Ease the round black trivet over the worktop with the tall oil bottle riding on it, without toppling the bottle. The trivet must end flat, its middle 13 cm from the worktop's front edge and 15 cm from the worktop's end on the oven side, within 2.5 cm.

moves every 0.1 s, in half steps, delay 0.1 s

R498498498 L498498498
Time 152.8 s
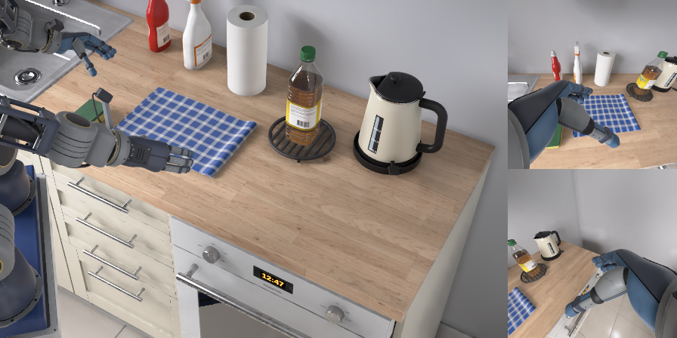C544 R464742510520566572594508467081t513490603i518589604m503590605r489590602e359676465 L418768612572563471472488405081t513510603i518411604m503411605r489410602e370674552

Lt500501500i500498500
Lt500507497i500492496m500495498r500498499
Lt500513493i500486492m500490494r500492496
Lt499517489i500481487m500483488r500488493
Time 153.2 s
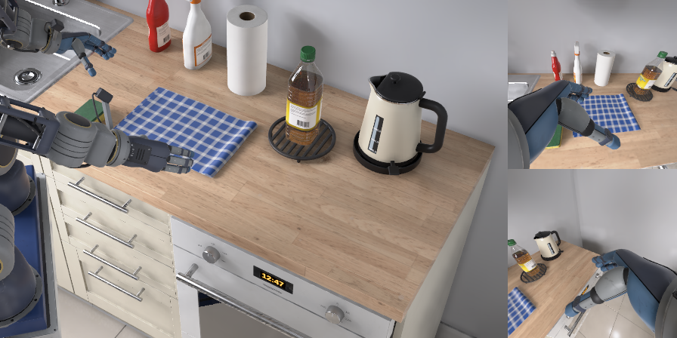C544 R464742510520566572594508467081t513490603i518589604m503590605r489590602e359676465 L418768612572563471472488405081t513517601i518406602m503406603r489407601e370674552

Lt500514489i500486490m500487491r500483488
Li500491492m500491493
Lm500494495r500492493
Lt500502498i500498497m500496497
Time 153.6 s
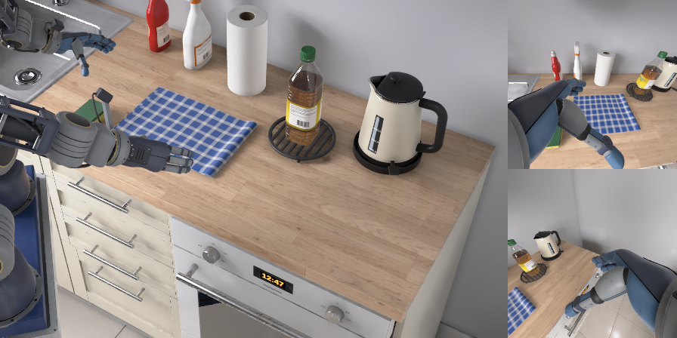C544 R464742510520566572594508467081t513490603i518589604m503590605r489590602e358676465 L418768612572563471472488405081t513530590i518390591m503391592r489390589e370674552

hold
L510506503500504502500
L529516509500510504500
L552528518503518508500
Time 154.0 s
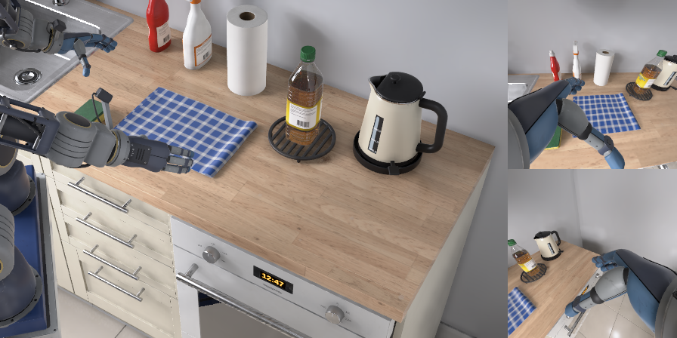C544 R464742510520566572594508467081t513490603i518589604m503590605r489590602e358676465 L421770613570564468468488406081t512531589i518390589m503389591r489389588e371675555

L571538526503524512500
L582546531504526514500
L583550535506526515500
L583552535508526515500
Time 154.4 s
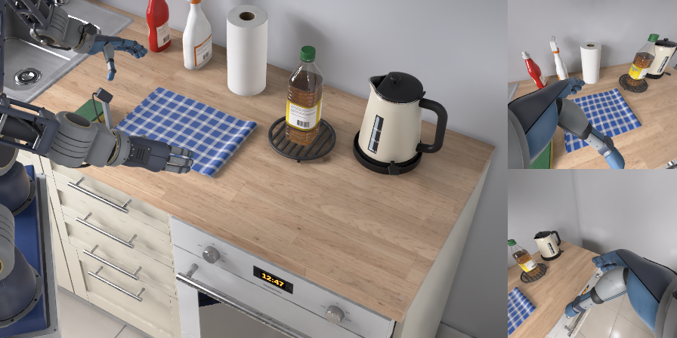C544 R464742510520566572594508467081t513490603i518589604m503590605r489590602e358676465 L437780619556572458452486413081t512531589i518390589m503389591r489389588e381680570

L583552535510524515500
L582550533510522515500
L582550531510520513500
L584548531511518511500
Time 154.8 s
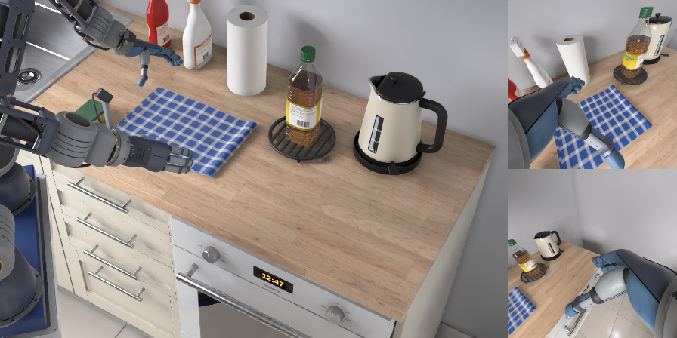C544 R464742510520566572594508467081t513490603i518589604m503590605r489590602e358676465 L455792627540580455439486422081t512531589i518390589m503389591r489389588e394690582

L586548530513516511500
L586546528513514511500
L586546526513512509500
L587544524513512507500
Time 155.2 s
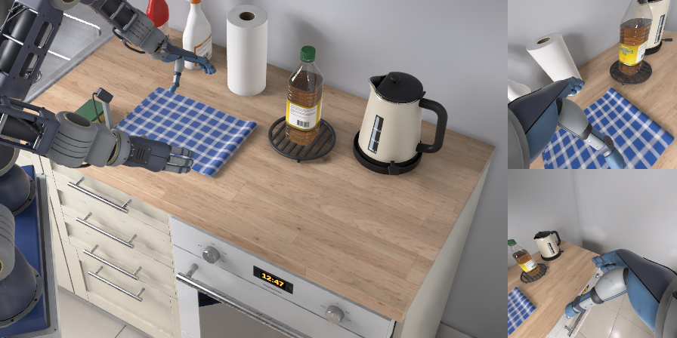C544 R464742510520566572594508467081t513490603i518589604m503590605r489590602e358676465 L473803633528586458432487428081t512531589i518390589m503389591r489389588e408703589

L587544522515512506500
L587544522515510504500
L589544522515508504500
L589544520515508504500
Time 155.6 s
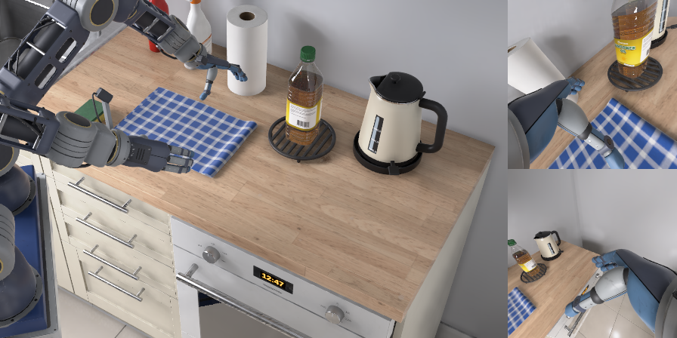C544 R464742510520566572594508467081t513490603i518589604m503590605r489590602e358676465 L493813639521591465427491433081t512531589i518390589m503389591r489389588e423718590

L588544516514510502500
L588544516514510500500
L588546516514508500500
L584548510516508500500
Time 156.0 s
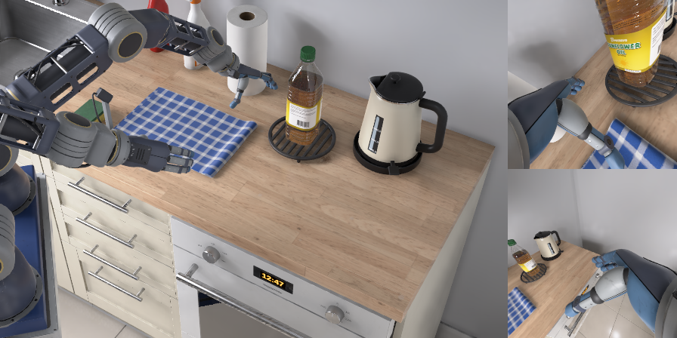C544 R464742510520566572594508467081t513490603i518589604m503590605r489590602e358676465 L512823643516595473422496438081t512531589i518390589m503389591r489389588e435738589

L575548507516508500500
L559542503514508498500
L538536498512506499500
L520522498508504497500
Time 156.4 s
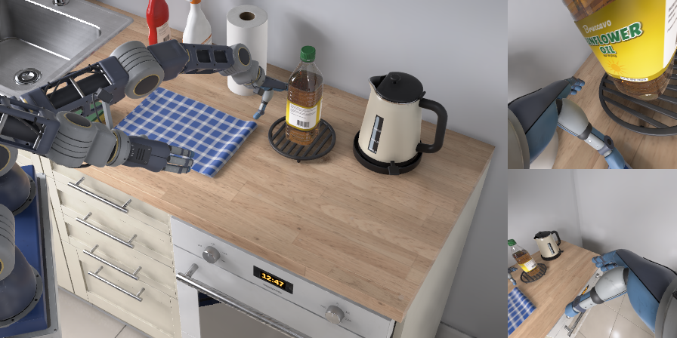C544 R464742510520566572594508467081t513490603i518589604m503590605r489590602e358676465 L525833644515597482418502442081t512531589i518390589m503389591r489389588e441759588

L506508499504502498500
hold
hold
hold
hold
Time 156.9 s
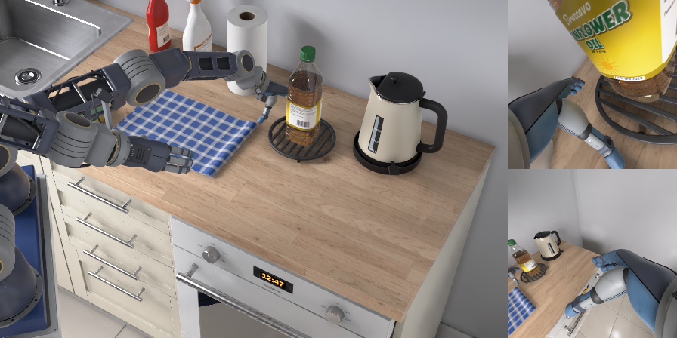C544 R464742510520566572594508467081t513490603i518589604m503590605r489590602e358676465 L526835644515597483418503443081t512531589i518390589m503389591r489389588e441761588

L496496500
L496494500
hold
hold
hold
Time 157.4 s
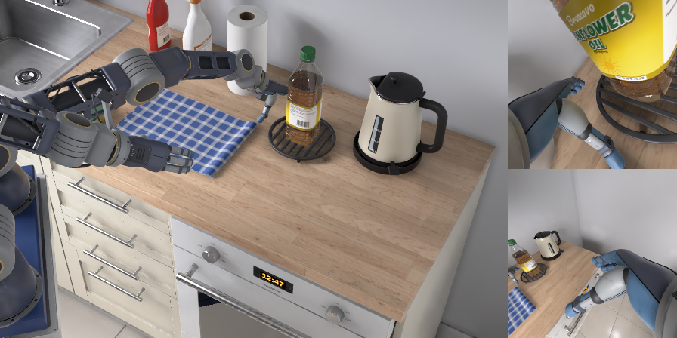C544 R464742510520566572594508467081t513490603i518589604m503590605r489590602e358676465 L526834644515597483418503443081t512531589i518390589m503389591r489389588e441760588

L498510498
L500522498
L502528496
L503530492502500500500
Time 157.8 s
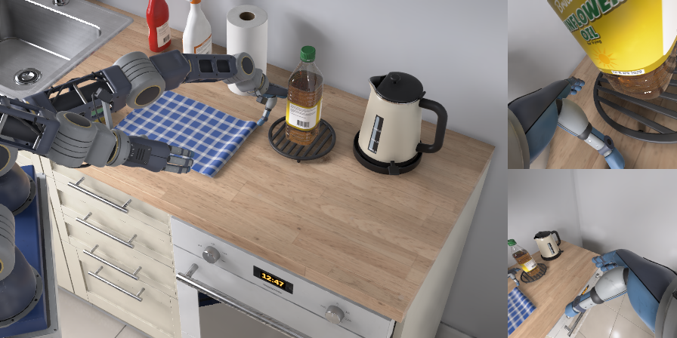C544 R464742510520566572594508467081t513490603i518589604m503590605r489590602e358676465 L526838644515597483418503443081t512531589i518390589m503389591r489389588e440764588

L507522487
L508514483
L508504483
L506500483t499500500
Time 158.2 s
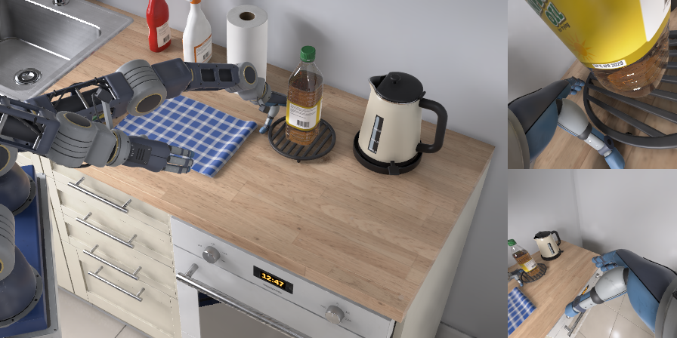C544 R464742510520566572594508467081t513490603i518589604m503590605r489590602e358676465 L528842641515598484418504443081t512532589i518390589m503389591r489389588e441767587

L506500481
L505500477t501500500
L507500469t503500500
L508500463t504500500
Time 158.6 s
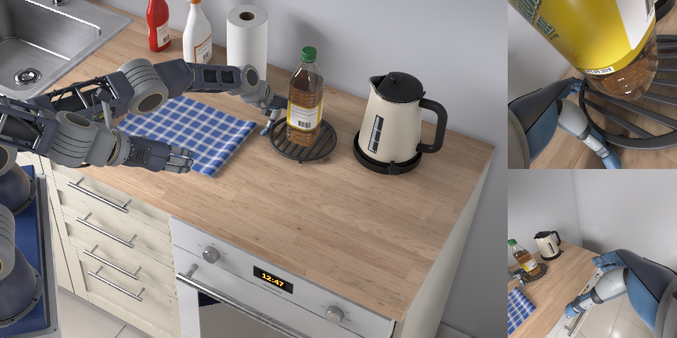C544 R464742510520566572594508467081t513490603i518589604m503590605r489590602e358676465 L529842637515598484418503443081t509531589i516389589m503389591r489389588e443764584

L511500456500500500500t504500500i501501501
L513500452t506500500i502501502
L514500446
L515500440500502498500t505500500i503502502
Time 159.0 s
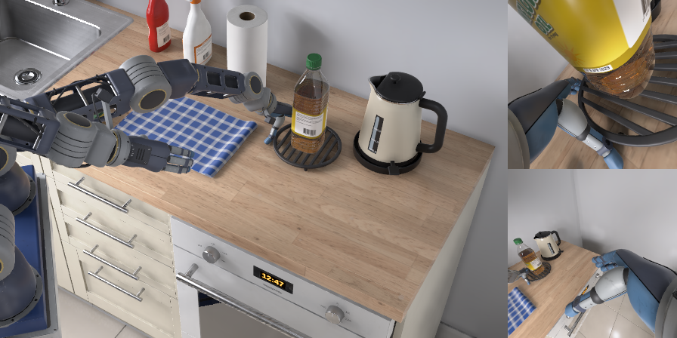C544 R464742510520566572594508467081t513490603i518589604m503590605r489590602e358676465 L532842629515598484418503443081t513531588i516388588m503389591r489389588e446759580

L519498433i503504503e520480463
L520498431498502500500i503504503
L522500427t501499501i503504503
L520498429500502500500
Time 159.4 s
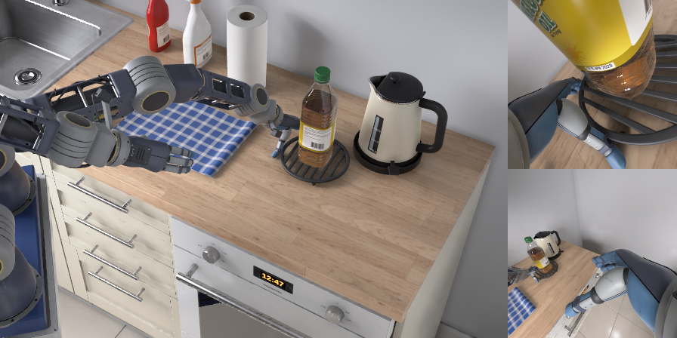C544 R464742510520566572594508467081t513490603i518589604m503590605r489590602e358676465 L537842614516597483418503444081t515531588i517389589m503389591r489389588e449754572

L522498429t500499501i503504503
L522500429498504500500t500499501
L522500431t500499501
L522500431
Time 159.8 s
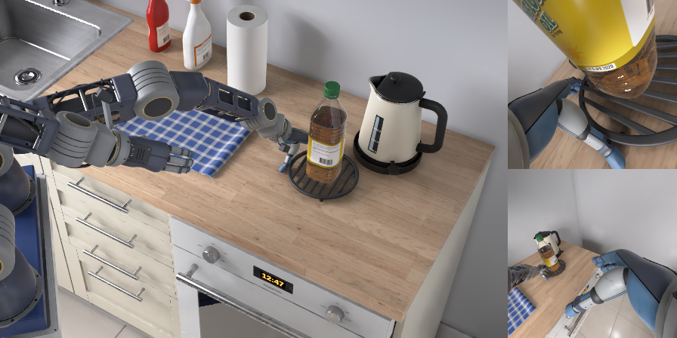C544 R464742510520566572594508467081t513490603i518589604m503590605r489590602e358676465 L541842602515597482417503445081t514531589i518390590m503389591r489389588e452753565

L524500429500502498500t500499500
L524500429
L524500431498502500500
L526500431i501503502
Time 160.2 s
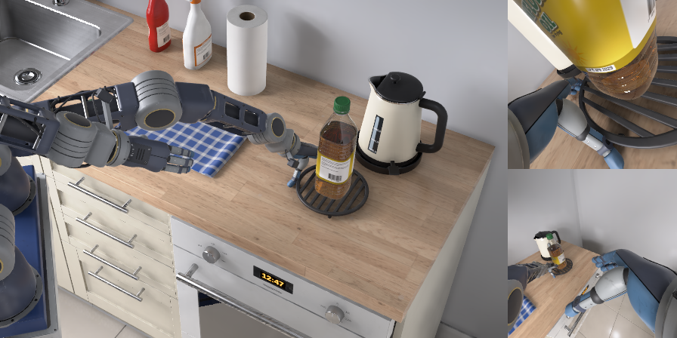C544 R464742510520566572594508467081t513490603i518589604m503590605r489590602e358676465 L546842588516597481416503445081t512531588i519390590m503389591r489389588e455753555

L526500431
L524498431t502499501
L524498431500502498500i501503502
L526500431t502499502m500501500
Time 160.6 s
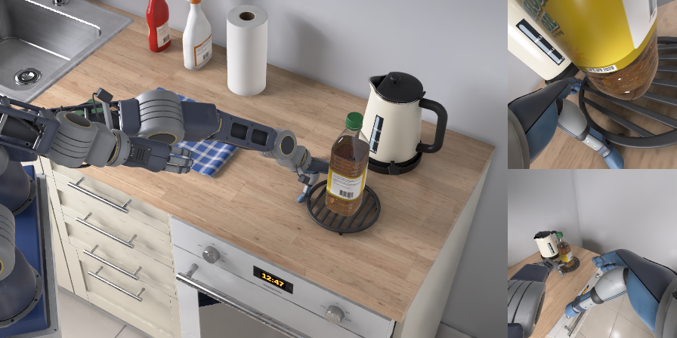C544 R464742510520566572594508467081t513490603i518589604m503590605r489590602e358676465 L552842574516597481416504446081t513531588i518390590m503389591r489389588e457757545

L526500433500502500500
L528498432
L525500437498502500500
L522500443
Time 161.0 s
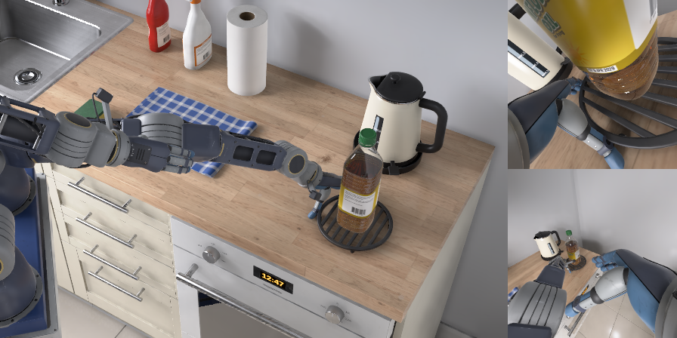C544 R464742510520566572594508467081t513490603i518589604m503590605r489590602e358676465 L558842562516597480416503447081t513531589i518390590m503389590r489389588e457764536

L519500452t501500501
L517500456500502498500i501502502
L514500464
L509500471t502500500
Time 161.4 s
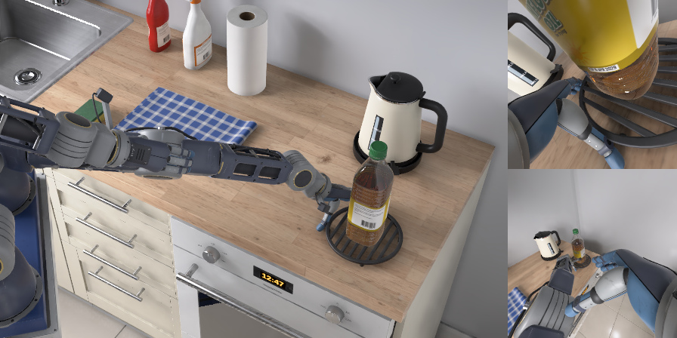C544 R464742509520566572594508467081t513490603i518589604m503590605r489590602e358676465 L562842554516597480415503447081t512531590i518390590m503389590r489389588e457769533

L505500477
L504500483
Lt501500499
Li501502501
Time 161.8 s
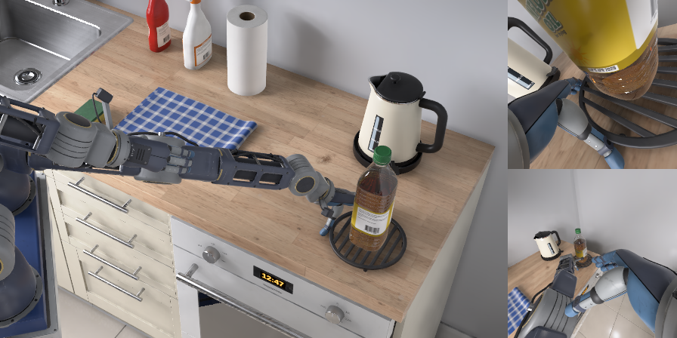C544 R464742510520566572594508467081t513490603i518589604m503590605r489590602e358676465 L563842551516597480415503447081t512531589i517390590m503389590r489389588e457771533

Lt502500499
Lt502500500
L498498496
L489488511i502502501
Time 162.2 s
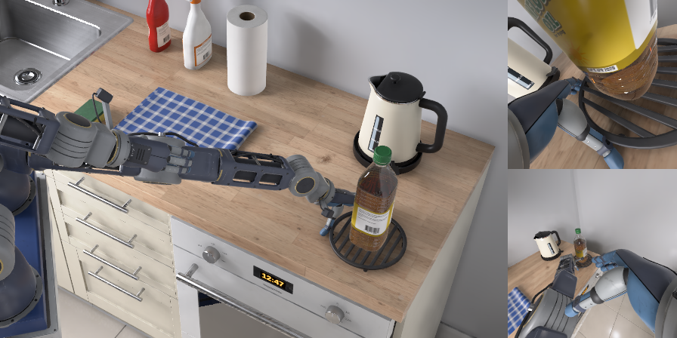C544 R464742510520566572594508467081t513490603i518589604m503590605r489590602e358676465 L563842551516597480415503447081t512531589i517390590m503389590r489389588e457771533

L479474529t502500500
L471450544t501500500i501500500
L467432548t499500500i499498499e496408504
L470428540
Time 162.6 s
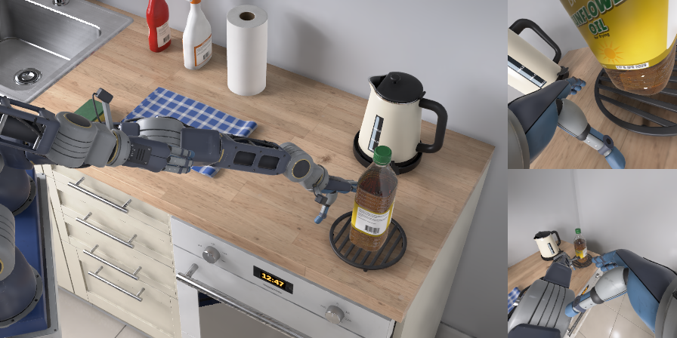C544 R464742509520566572594508467081t513490603i518589604m503590605r489590602e358676465 L558833559517596480415504447081t514531589i519391590m503389590r489389588e457755533

L477438529
L488462517
L495486507
hold
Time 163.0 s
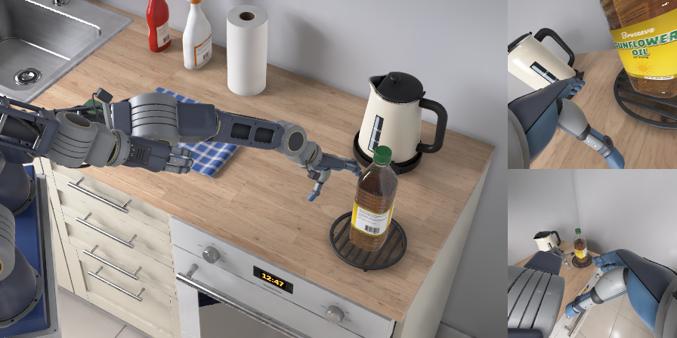C544 R464742510520566572594508467081t513490603i518589604m503590605r489590602e358676465 L555825563516597480415503447081t513531589i518390590m503389590r489389588e456746534

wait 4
L500498498
hold
hold
hold
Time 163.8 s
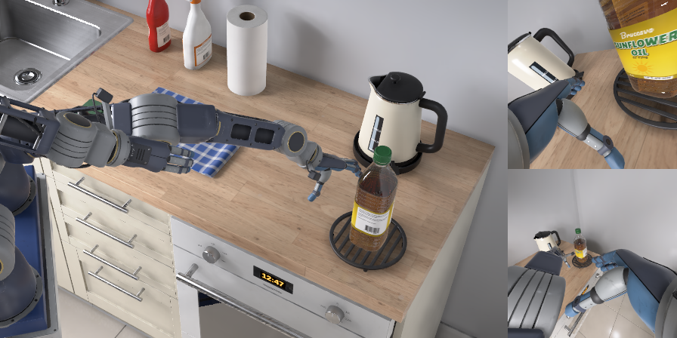C544 R464742509520566572594508467081t513490603i518589604m503590605r489590602e358676465 L556825563516597480415503447081t513531589i518390590m503389590r489389588e456747534

hold
hold
hold
hold
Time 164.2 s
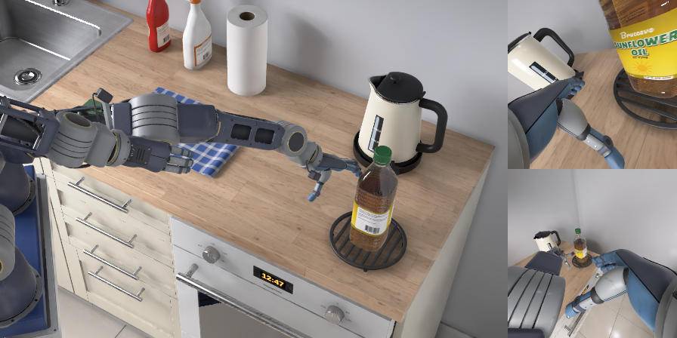C544 R464742509520566572594508467081t513490603i518589604m503590605r489590602e358676465 L556825563516597480415503447081t513531589i518390590m503389590r489389588e456747534

hold
hold
hold
hold
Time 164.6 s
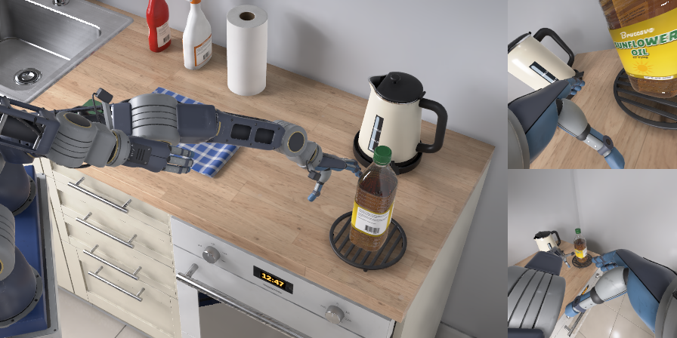C544 R464742509520566572594508467081t513490603i518589604m503590605r489590602e358676465 L556825563516597480415503447081t513531589i518390590m503389590r489389588e456747534

done
